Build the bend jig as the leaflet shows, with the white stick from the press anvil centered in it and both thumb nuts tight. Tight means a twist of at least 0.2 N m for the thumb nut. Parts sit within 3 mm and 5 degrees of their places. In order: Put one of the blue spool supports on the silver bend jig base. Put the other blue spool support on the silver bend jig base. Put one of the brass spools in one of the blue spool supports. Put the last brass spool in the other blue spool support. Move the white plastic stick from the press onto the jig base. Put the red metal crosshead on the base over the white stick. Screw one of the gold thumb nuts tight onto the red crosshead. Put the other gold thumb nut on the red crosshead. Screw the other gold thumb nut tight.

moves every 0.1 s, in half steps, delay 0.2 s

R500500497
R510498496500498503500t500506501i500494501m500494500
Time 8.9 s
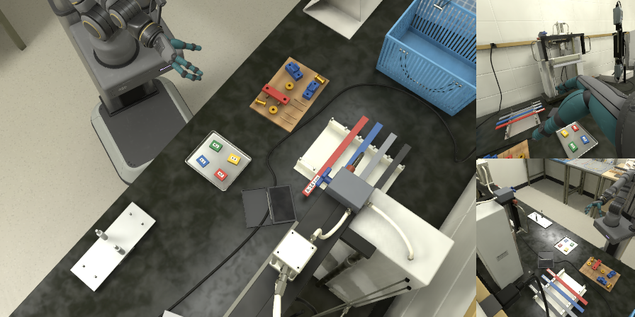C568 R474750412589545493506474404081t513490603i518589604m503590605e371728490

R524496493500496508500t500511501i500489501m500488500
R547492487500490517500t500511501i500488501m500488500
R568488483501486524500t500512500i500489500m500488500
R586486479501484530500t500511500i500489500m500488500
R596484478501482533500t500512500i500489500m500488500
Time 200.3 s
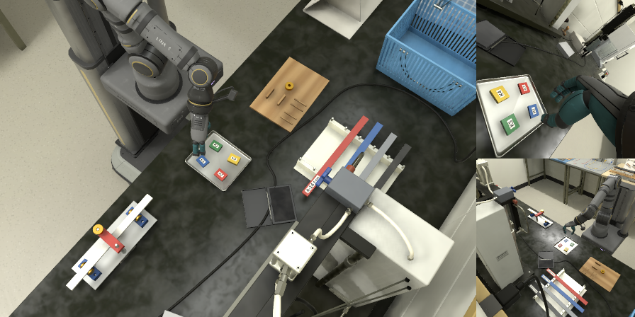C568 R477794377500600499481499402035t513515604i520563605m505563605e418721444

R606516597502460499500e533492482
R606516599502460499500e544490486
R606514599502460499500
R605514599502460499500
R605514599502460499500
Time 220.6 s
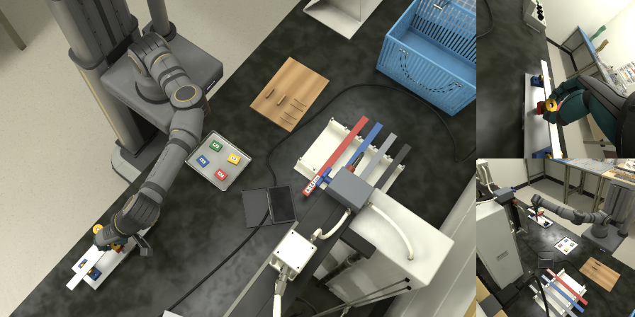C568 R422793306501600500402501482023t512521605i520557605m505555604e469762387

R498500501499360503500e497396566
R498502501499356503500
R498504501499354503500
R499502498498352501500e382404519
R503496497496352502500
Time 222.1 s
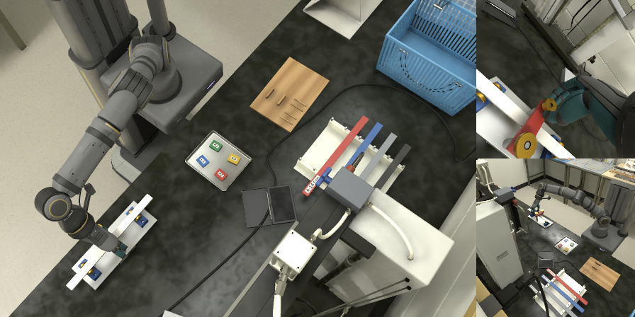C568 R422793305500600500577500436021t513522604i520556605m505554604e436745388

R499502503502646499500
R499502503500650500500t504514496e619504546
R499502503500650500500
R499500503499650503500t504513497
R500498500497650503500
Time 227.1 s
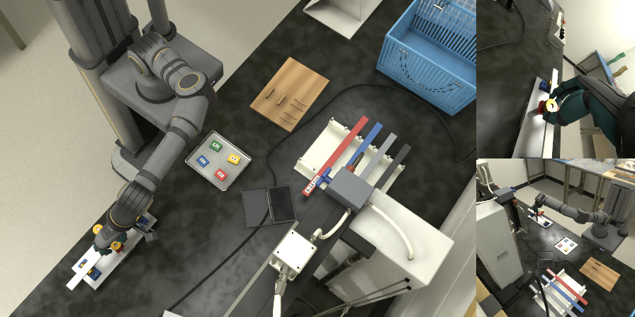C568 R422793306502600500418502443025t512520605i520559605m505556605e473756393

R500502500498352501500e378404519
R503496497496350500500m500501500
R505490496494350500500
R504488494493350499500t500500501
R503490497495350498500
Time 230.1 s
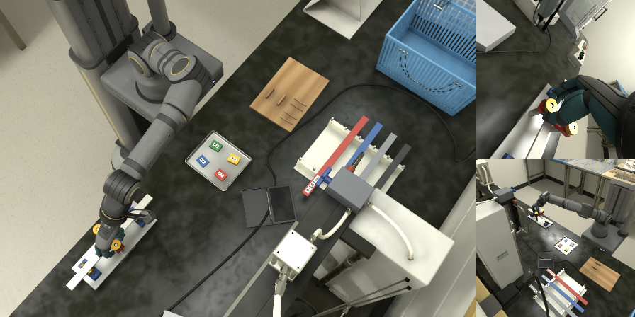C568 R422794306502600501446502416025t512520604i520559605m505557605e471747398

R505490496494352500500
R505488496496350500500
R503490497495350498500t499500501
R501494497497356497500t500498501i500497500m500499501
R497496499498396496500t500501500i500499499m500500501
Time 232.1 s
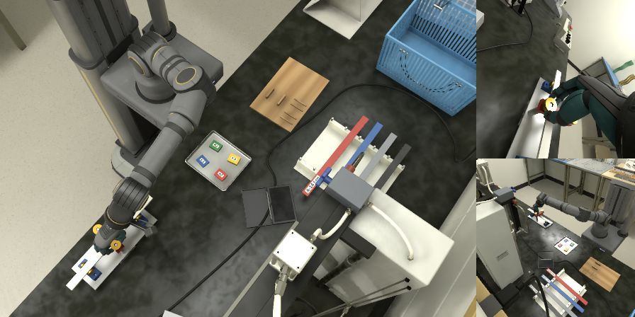C568 R422793306503600501413503451020t511523604i520556605m505554605e472753395

R499498498499484503500t501499500i500502500m500501500
R499498498501422502500t502499500i500503500m500502500
R499498498500380500500i500502500
R498500501499362503500e491392567
R498502501499354503500
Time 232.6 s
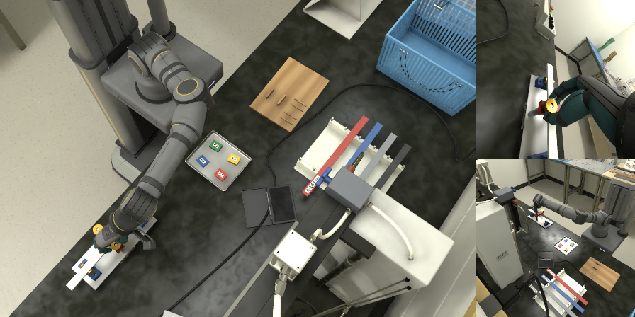C568 R422793306502600500409501459025t512520604i520558605m505556605e471759390

R500504500497352503500
R499502498496352502500e374406520
R503494497494360500500
R503488497494396500500
R503488497494438500500
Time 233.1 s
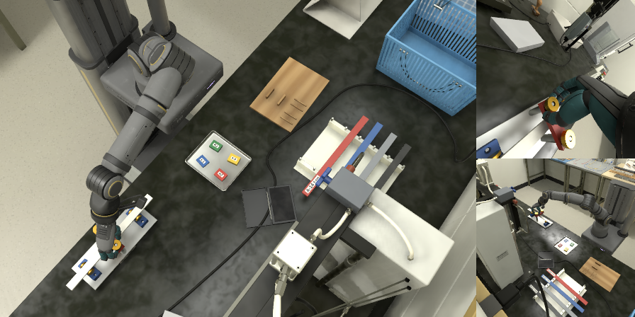C568 R422795306501600502483502401025t513520604i520559605m505556604e461737400

hold
hold
hold
Rt499502500
R500498500502492499500
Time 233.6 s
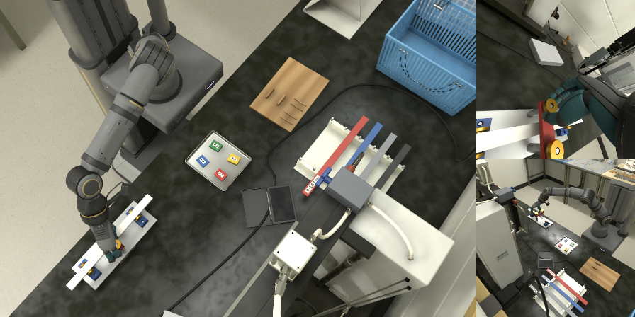C568 R422793306500600499520499402025t513520604i520559605m505556604e449734400

R500500500502456499500
R501500497502412499500
R503500497500378500500
R501500497497368499500t501500500i500497500m500499501
R500500500497400499500t501503500i500499500m500500501
R498500501499448498500t500509498i499497499m500498499
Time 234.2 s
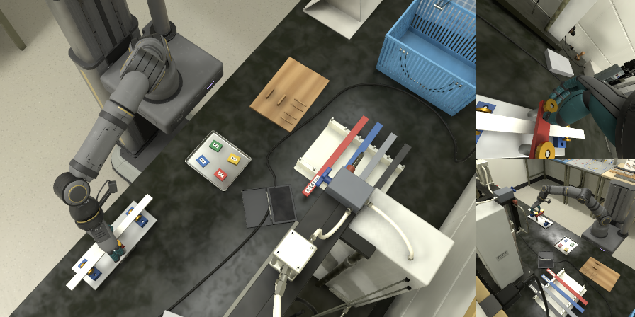C568 R423793305500600501553501415025t512520604i520559605m505557604e442737394

R501500502499520498500t501514497i499495499m500496498e517488510
R501500502499578498500t501513497m500495498
R501498502500620500500t501513497i500495499
R501498502502640499500
R501500502502648499500e603464565
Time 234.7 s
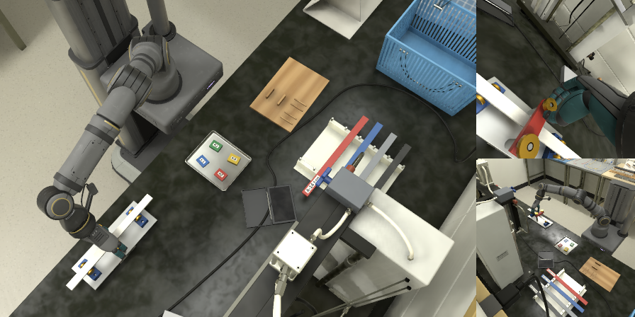C568 R422793305500600500573500432021t512522604i520556605m505554604e437741390

R499500503500650500500
R499500503498650501500t504512497i499495499e635538522
R501498502496650502500
R503496501495650504500
R504494498495650504500
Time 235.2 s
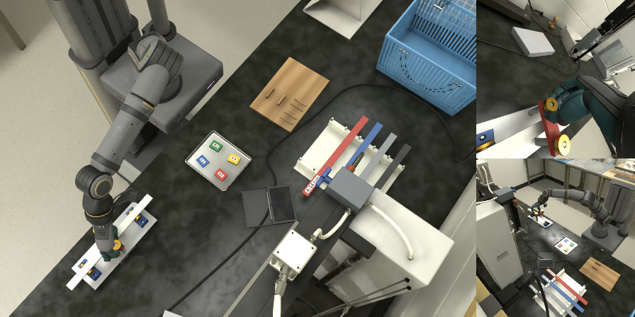C568 R422794306501600503485503401019t511524604i520556605m505554604e457736400

R504496498498650505500
R504496498498644505500t503508498i499495499
R502498499498608505500t501503500i500499500m500499500
R500498500498558505500t501500500i500501500m500500499e479542465
R499498498499484503500t501499500i500502500m500501500
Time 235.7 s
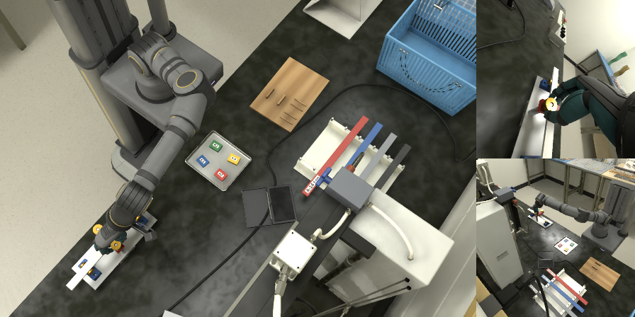C568 R422793306503600501409503460020t511523604i520556605m505554604e472757392

R499498498498422501500t502499500i500502500m500502500
R499498498498378501500
R498500501499360503500e490390569
R498502501499354503500
R498504501499354503500t500501499
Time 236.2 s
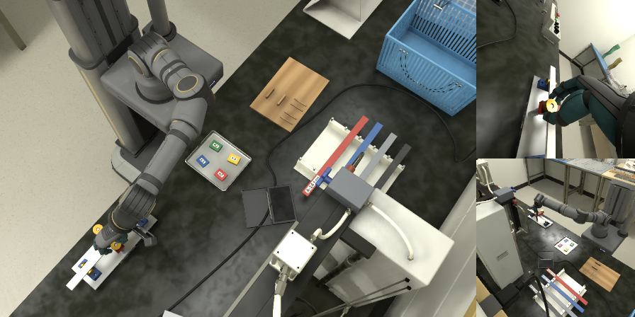C568 R422793306502600500413502451025t512520604i520558605m505557605e472755393

R499500498496354502500e374408520
R503494497496352502500
R505490496494350500500
R505490496495350498500
R503490497494350496500
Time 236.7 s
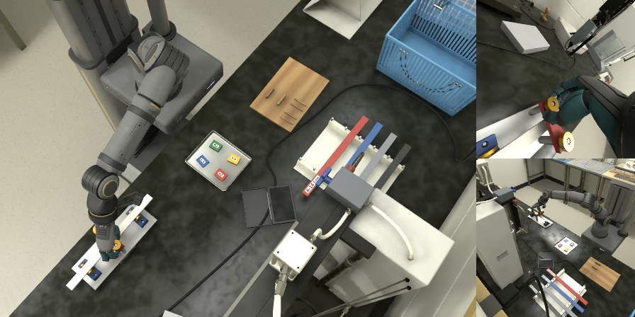C568 R422795306500600502493502400024t513521604i520559605m505557605e455735400

R499492498496358495500t500498501i500497500m500498501
R498496501498396496500t500502500i499498499m500499500
R496498502498448496500t500509499i499496499m500498499
R499500503501520497500t501514497i499495499m500496498e515488509
R500500500499578498500t501513497
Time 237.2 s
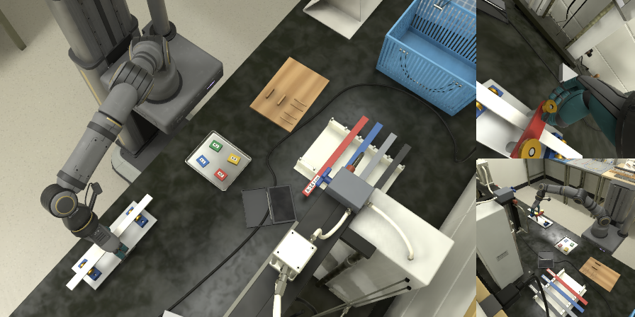C568 R423793305499600500578501437026t513518604i520557605m505556605e435743389

R501500502500618500500t501512497i499494499m500496499
R499500503500638500500t502513497e594442573
R500500504502646499500
R499502503500650500500
R499500503500650500500m500496499e630536521
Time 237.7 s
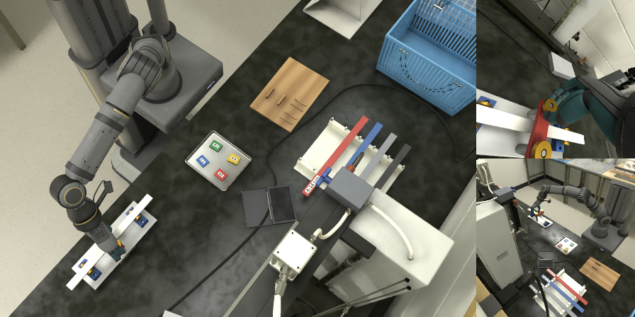C568 R422794305500600500544500410020t511522604i520555605m505554604e444736396

R501498502498650501500t504511497i499493498
R501496502497650503500
R503496501497652503500
R504496500498652505500
R504498500498644505500t502508498i499495498m500498499
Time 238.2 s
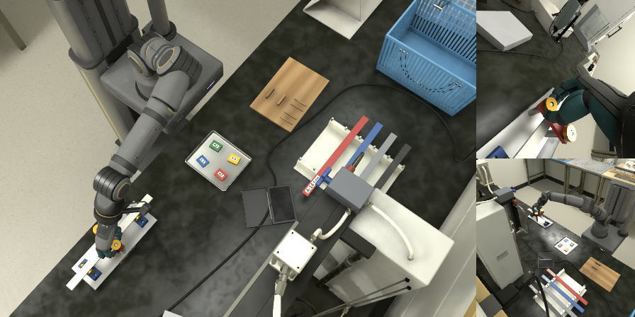C568 R422794306502600502448503415020t513523604i520556605m505554604e467742399

R503500501499608507500t501503500i500498500m500499500
R500500500500566504500t501500500i500501500m500500499
R500498500t501499500i500502500m500501500
Rt501499500i500502500m500501500
Rm500501500
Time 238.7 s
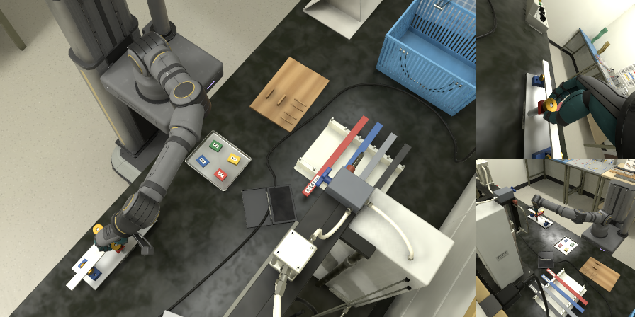C568 R422794306501600500402501482022t512521604i520556605m505555605e469760388

hold
Rt501500500
hold
Rt502501499
hold
R500500500500476500500e520496516
R499500498500430500500
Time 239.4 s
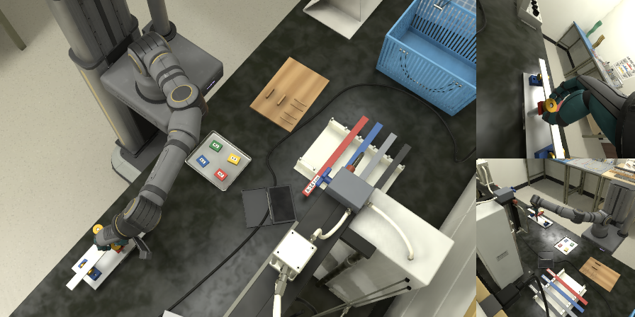C568 R422793306501600500401501487025t513520604i520558605m505556604e468761387

R499498498498390501500
R498498501498366501500t500501500
R498502501498356501500e465382567
R498504501499354503500t499501500
R499502498497352503500
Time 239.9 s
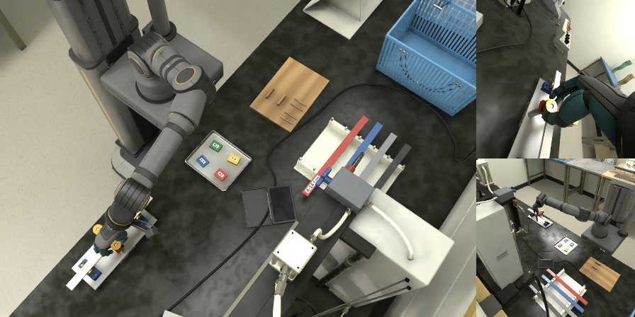C568 R422793306502600501424502435025t514520604i520558605m505556604e472753395

R503498497496352502500
R503492497494350500500e373462486
R507488495495350498500
R505488496495350498500
R503490497497350497500
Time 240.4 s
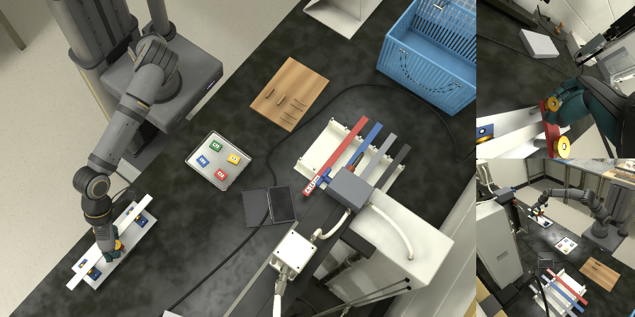C568 R422795306500600502514502401024t513521603i520559605m505556604e452734400

R500494500496374495500t500499501m500501501
R498498501498418496500t500505500i500497500m500499500
R499500503498484496500t500511498i499495499m500496499
R499500503501552497500t500514497i499494498m500494498
R501500502501602497500e569438560
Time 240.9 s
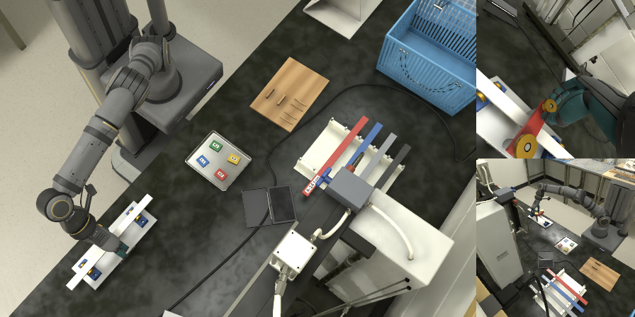C568 R423793305499600500582500443025t514520604i520557605m505556605e434743389

R501500502502630499500t501513497i500494499m499496499
R499500503500644500500i500495499
R497500503500648500500t503513497
R497500503500650500500t504512497e624516532
R499500503498650501500m500495498
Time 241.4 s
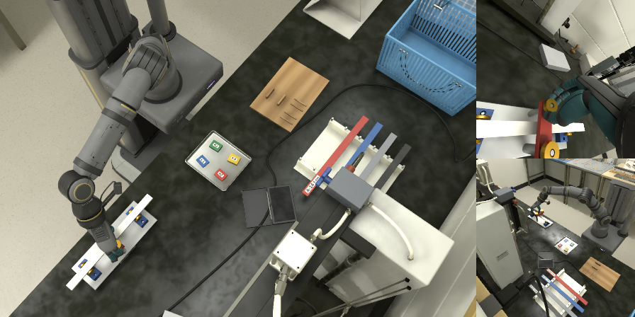C568 R422794305500600501525501403020t511522604i520555605m505554604e445735397

R500496500497650503500i498493498
R502494499497650503500
R504494498498652505500
R504496498498652505500
R503498501499628507500t501506499i500497500m500499500
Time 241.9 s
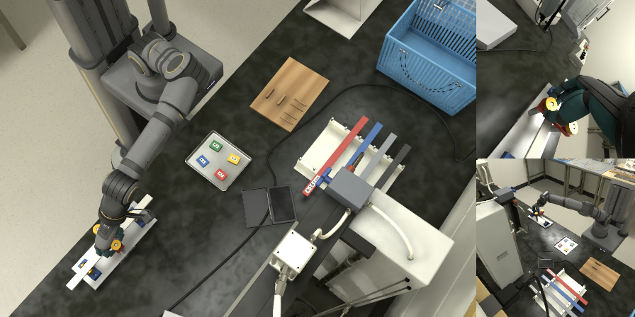C568 R422794306503600502432503427019t513523604i520556605m505553604e469744398

R501498502498586505500t501501500i500501500m500500499
R500498500498522505500t501500500m500501500e497520488
R499498498499450503500t502499500i500502500m500501500
R499498498498398501500m500501500
R499500498500368500500e505402569
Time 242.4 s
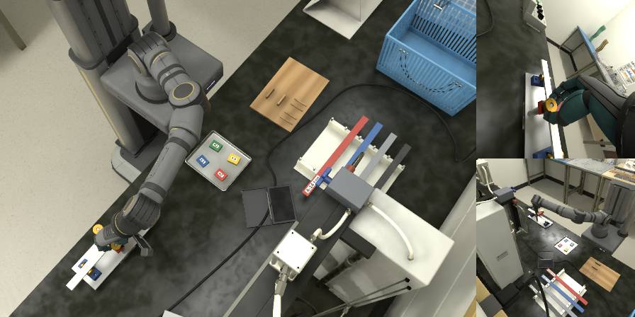C568 R422794306501600500402501479022t511521604i520557605m504554604e469760388

R498502501499358503500
R498504501499354503500
R499502498499352503500i500499500e381396531
R503496497496352502500
R503490497494350500500
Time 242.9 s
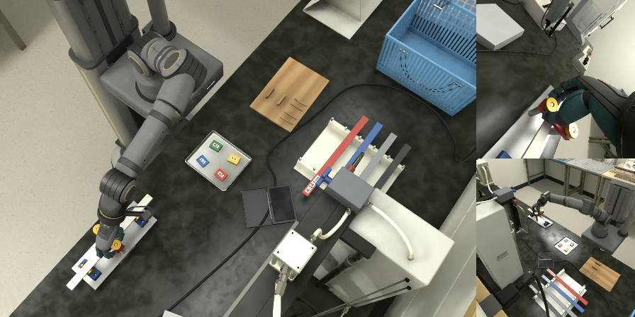C568 R422795306501600502455502411024t513520604i520558605m504555604e467742399

R505490496495350498500
R503490497495350498500e398538437
R503492497497350497500
R500496500497374497500t499501500m501502501
R498498501498418496500t499507499i500497499m501499500
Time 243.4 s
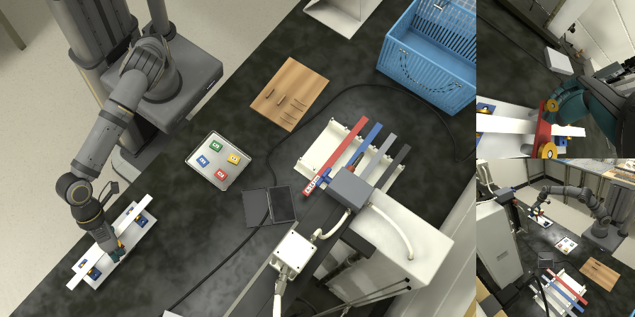C568 R423794305499600501551502414024t514520604i520557605m504555604e443735396

R496500502498484496500t499513497i499495499m501497499
R498500501501550497500t500515497i499494499m500495499
R501500502502602499500t500513497m500496499
R501500502502630499500t501513497i499494499m500496499e585434573
R499502503500644500500
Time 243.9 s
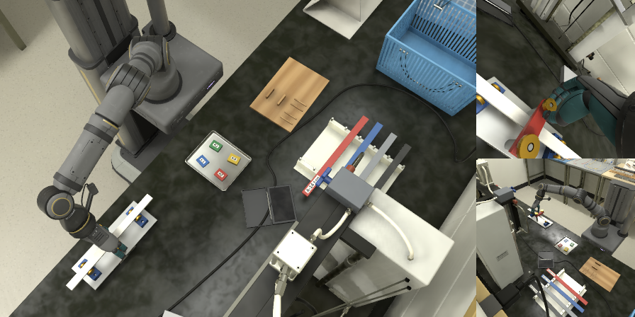C568 R422794305500600500573500431021t513522604i520555605m505554604e435742390

R499502503500648500500t503513497
R499502503500650500500t504513497e622514533
R499500503498650501500
R501498502497650503500
R503496501497650503500
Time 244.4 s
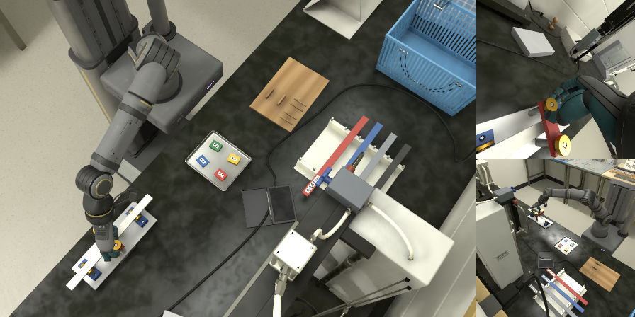C568 R422794306501600502485502401020t512523604i520556605m506554604e453734401

R504496500498650505500i499492498e572632444
R504496498498652505500
R503498501500628506500t502506499i499496499m500498499
R501500502500586504500t501500500i500501500m500499500
R500500500500522504500t501500500i500502500m500501500
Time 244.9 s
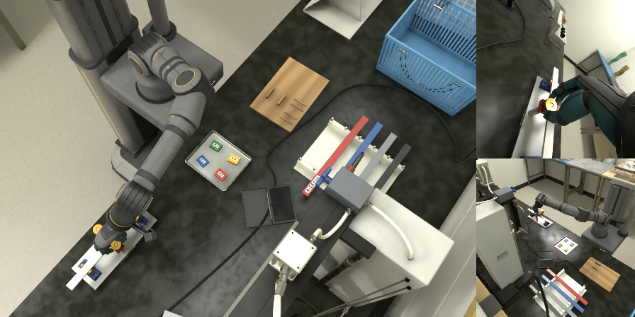C568 R422794306503600500408502460020t511522604i520555605m506554605e472754394

R499498498499450503500t502499500i500502500m500502500
R499498498498398501500t502499500i500502500e530434561
R499500498498368501500i500502500
R498500501499382503500
R499500503498422505500
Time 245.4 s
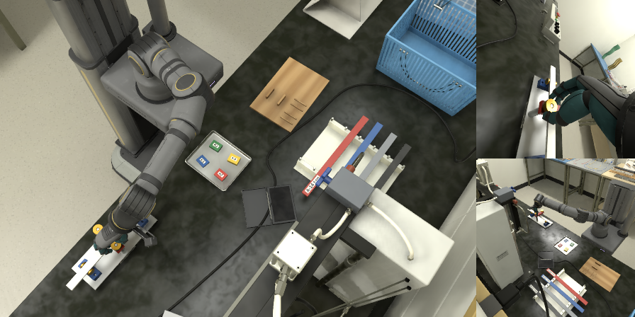C568 R422793306502600500413502451025t513520605i520558605m506556605e472756392

R500500500
hold
R500500500500494500500m500501500
R500500500m500502500
hold
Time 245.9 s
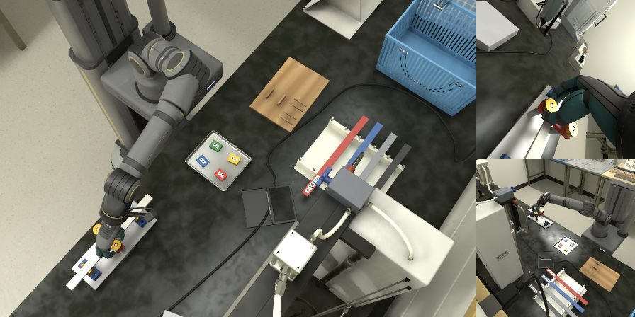C568 R422794306500600500442499419026t513520605i520559605m506557605e469744400

Rm500501500
R500500500500476500500
R500502500502434499500
R499502498502394499500e396430511
R501498497499368498500
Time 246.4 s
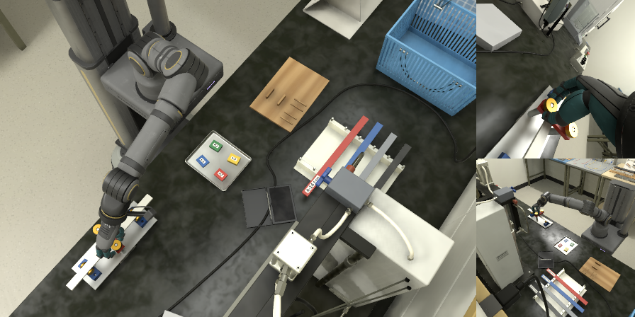C568 R422794306500600500447500415027t513520604i520559605m506558605e468743400

R503492497496356500500
R505490496495350498500e390506460
R505490496495350498500
R502492495495350498500
R502496499497374497500t499502500i500497500m500499501
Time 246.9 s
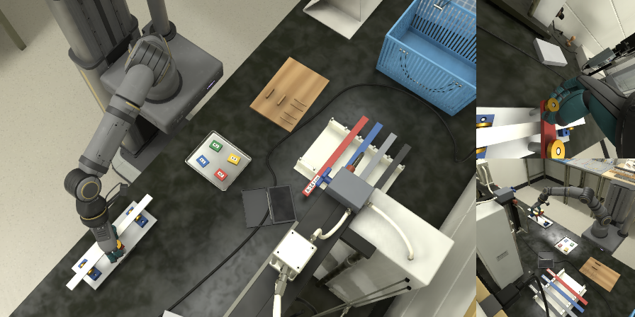C568 R423794306499600502533502406027t514519605i520559605m506558605e447734399

R498498501498418496500t500506499m500499500
R499500503498484496500t500511498i499496499m500497499
R501502502501552497500t501515496i499495498m499495497
R501500502501602497500m499495498
R501500502502630499500t501513497i500495499m500496499e585434573
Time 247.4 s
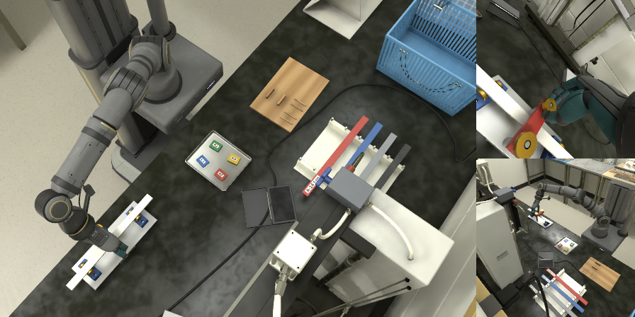C568 R422794305500600500580500440022t514522604i520557605m506556604e433744388

R501500502500644500500
R501502502500648500500t503513497i499495499
R501502502498650501500i499495499e623514535
R501500502498650501500t504512497
R503498501497650503500i499494499
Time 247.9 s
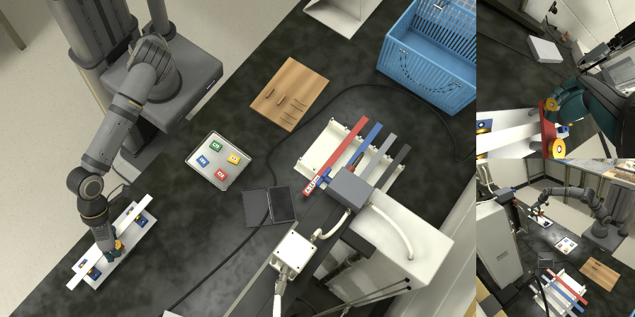C568 R422794306501600502505502400020t511523604i520556605m505554604e448733400

R502496499497650503500
R504496498498650505500
R504496498498652505500
R502498499499628507500
R500500500499586507500t505512497
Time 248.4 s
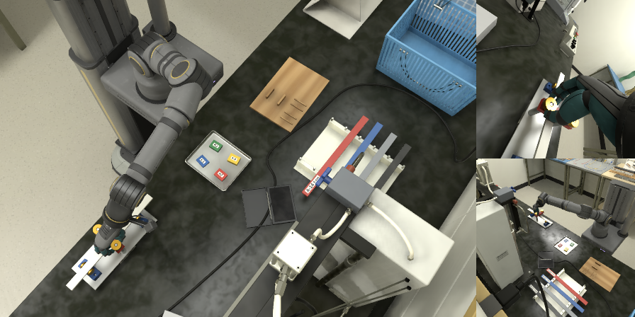C568 R422794306503600501418503442020t512523604i520556605m505554604e471748397

hold
hold
hold
hold
hold
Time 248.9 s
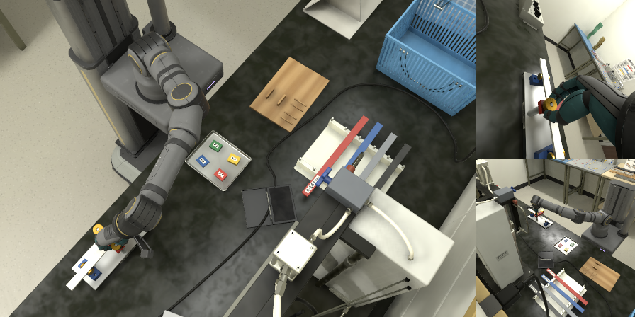C568 R423794306500600500401500485020t512523604i520556605m505554604e468760388

R500498500500502500500t503506498i499497499m500498499
R500498500500494500500t499500500i500500501m500501500
R499498498499456498500t500499500i500501500e528478530
R499498498499410498500t500499500i500502500m500502500
R499498498498376501500t500499500m500502500
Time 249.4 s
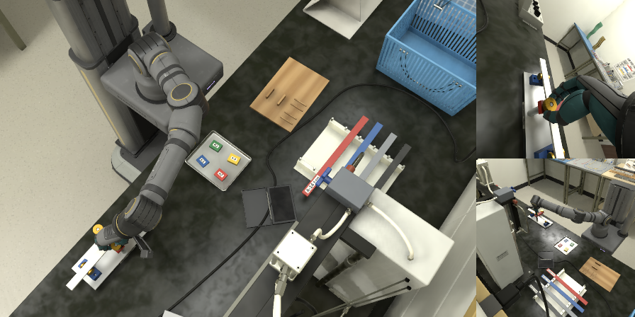C568 R422794306500600500401500484022t512522604i520557606m505555604e468760388

R500500500498360501500t500499500e482390571
R498504501499356503500m500501500
R500504500499354503500
R501500497496352502500
R503492497494350500500e367446499
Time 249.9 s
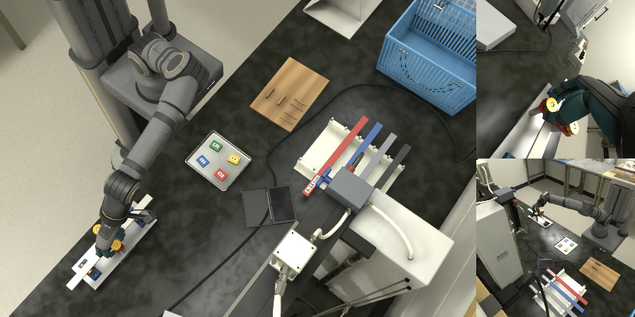C568 R422794306502600502446502416025t512520604i520559606m505557604e469744399

R505488496493350499500
R507490497495350498500
R503492497495350498500m500500501
R501494497497356497500t498501500i500496500m500501501
R498498501498396496500t500504499i500497499m500500501
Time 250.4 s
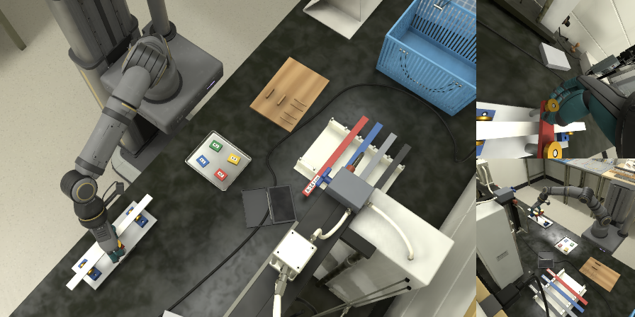C568 R423794306499600501543502410027t513519605i520559606m505558604e445734398

R496498502498448496500t500510498i499496499m500497499
R499500503501520497500t501515497i499495499m500495498
R501500502501578497500t501514497i499495499m500495498
R501500502502618499500i499494499m500496499e577432570
R501500502500638500500t502513497i499493498
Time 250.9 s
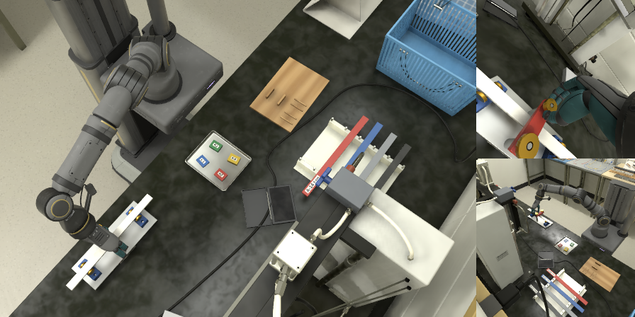C568 R422794305500600500577500436021t513522604i520556605m505555604e433743389

R499500503500646500500
R499502503500650500500
R497500503500650500500t504513497e632534520
R499498503498650501500m500496499
R501496502497650503500
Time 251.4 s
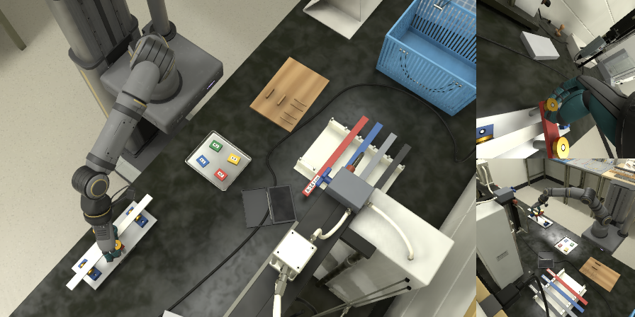C568 R422794306501600502505502400020t511523604i520556605m505555604e450733401

R503494501498652505500t507510498i498491498
R506494500498652505500
R508496499498646505500t509510497
R506500500499608507500t509509498i499492498m499500500
Rt510508498i499495499
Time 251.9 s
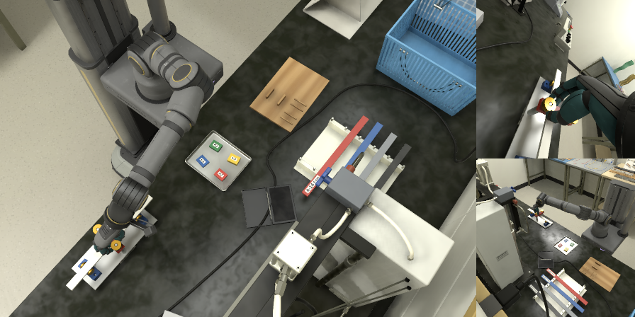C568 R422794307503600501413503451018t508524604i520556605m506553604e471750395

R502500499500528504500t510507499i499496499
Rm500500499
Rt507507499i499493498
Rt507507498
Rt505506498i499494498m500499500
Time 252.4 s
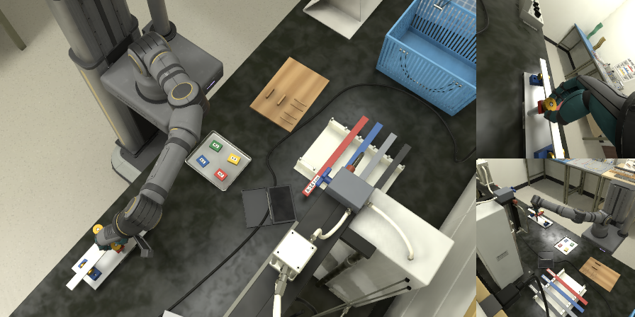C568 R423794307500600500401500485020t511523604i520557606m505554604e469760388

R500500500500502500500t502502500i499499500
R500500500500496500500t500499500i500501500m500501500
R499500498500456500500i500502500m500502500e524480527
R499500498500412500500t500499500i500502500m500503500
R499498498500376500500t500499500i500502500
R498500501498360501500i500502500
R498502501498354501500t500499500m500499500e429376558
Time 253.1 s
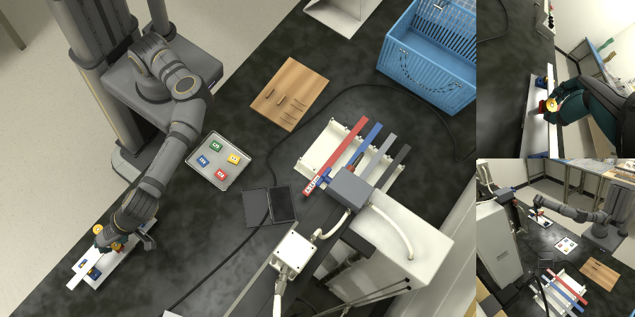C568 R423794306501600500409501460024t511521604i520558605m505557604e471757391

R500504500498352501500m500499500
R501500497496352502500t501499500m500500501
R503492497494360502500t502503500i500497500m501500501
R505488496494398500500t502505500i500499500m501497501
Rt501500500i500499500
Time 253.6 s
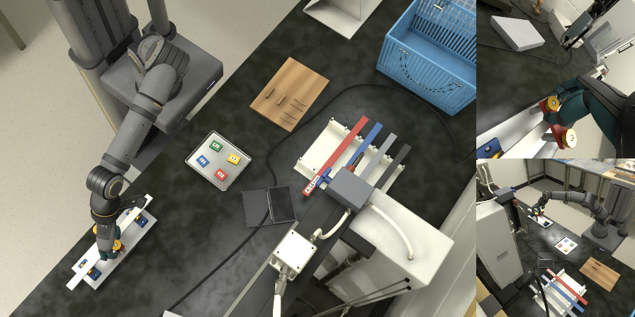C568 R422795306501600502474503403026t511520604i520561605m505557604e458735401

Rt500505499i499497500m500499500
Rt501516495i499491498m499494497
Rt502523493i499488497m499491496
Rt501518495i499492498m500493497
Rt501520493i499492497m500492496
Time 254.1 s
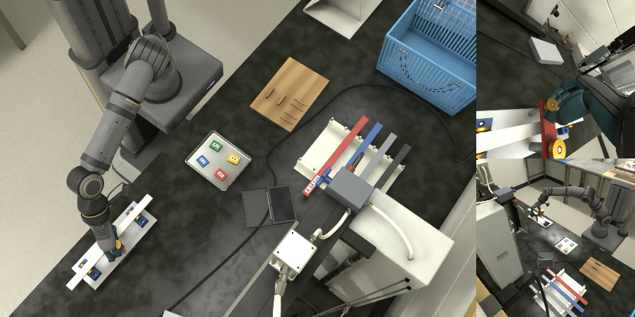C568 R422794306500600500518500402021t513523604i520556605m505555605e447732401

Rt502523492i498490497m500490496
Rt502526489i498489496m500489495
Rt502528488i498487496m500488495
R501496497500502500500
R501496497500514500500
R501496497500530500500
R501498497500542500500
R501498497500548500500
